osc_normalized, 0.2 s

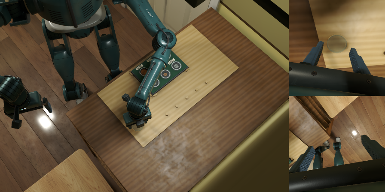R 509 -219 1095, 0 0 -100, 0 -100 0, 110. L 569 153 847, 1 1 -100, -9 100 1, 62. Base. Camera 981 52 2141, -38 12 -92, 27 96 1

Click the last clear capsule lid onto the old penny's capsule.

[0.000, 0.000, 0.000, 0.000, 0.000, 0.000, -1.00, 0.001, 0.001, -0.080, 0.000, 0.000, 0.000, -0.12, 0.000, 0.000, 0.000]
